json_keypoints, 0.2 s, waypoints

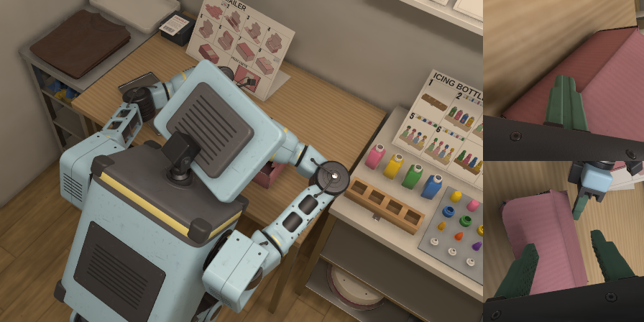R 492 47 236, 56 28 -78, 82 -1 58, 60. L 638 75 73, -8 -70 -70, -57 -55 62, 0. Base. Camera -382 -461 1445, 51 28 -81, 56 -82 7
{"right": {"points": [425.2, 14.4, 329.7, 459.6, 48.0, 212.7, 525.1, 46.9, 259.2]}, "left": {"points": [647.8, 159.9, 157.4, 632.1, 69.9, 79.0, 643.4, 80.9, 66.7]}, "base": [0.0, 0.0, 0.000]}

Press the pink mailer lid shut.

{"right": {"points": [419.5, 10.3, 305.6, 451.5, 45.8, 187.9, 519.6, 46.0, 236.0]}, "left": {"points": [647.9, 159.8, 157.5, 632.2, 69.7, 79.1, 643.5, 80.7, 66.8]}, "base": [-0.1, 0.0, 0.000]}
